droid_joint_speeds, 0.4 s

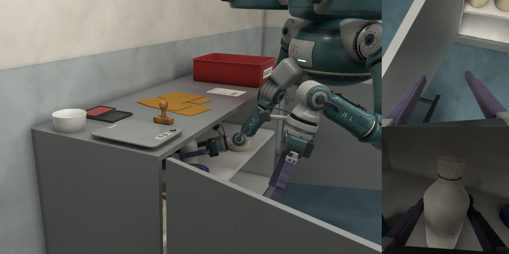R joints 3 20 -25 40 -109 -40 -25, 377 -373 81, 87 -40 -28, -42 -91 0, 80. L joints 14 36 1 108 40 -102 163, 362 303 250, 29 -7 -96, -45 -89 -7, 80. Torso joints 518. Camera 788 1005 659, -29 -91 -31, -95 30 1

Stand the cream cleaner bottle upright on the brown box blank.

[0.01, 0.00, -0.01, -0.01, 0.00, 0.00, 0.01, 0.06, 0.00, 0.00, 0.00, 0.00, 0.00, 0.00, 0.00, 0.00, 0.000]
